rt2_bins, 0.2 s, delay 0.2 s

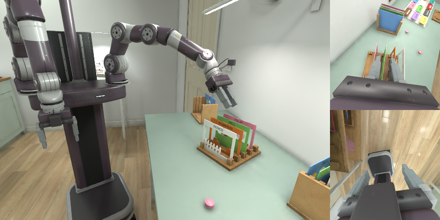R 329 -119 879, 0 0 -100, 0 -100 0, 94. L 602 472 1005, 70 2 -71, 3 -100 0, 26. Base. Camera 1014 -74 1212, -80 48 -35, 51 86 0

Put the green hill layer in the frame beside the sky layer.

0 128 128 128 128 128 128 0 128 128 127 128 128 128 184 128 128 128
